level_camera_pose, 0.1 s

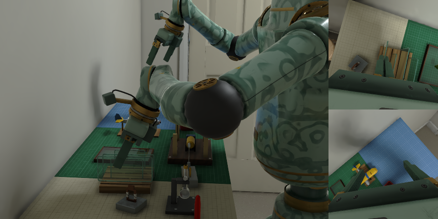R -19 194 1491, -40 89 23, 51 1 86, 110. L -103 355 892, -43 90 0, 3 1 100, 2. Base. Camera 429, 0 25 97, 100 -1 0
R495549623460589523551501586110 L474589473457590500503501600002 B500500500

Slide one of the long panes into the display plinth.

L474578473458591500504501600000
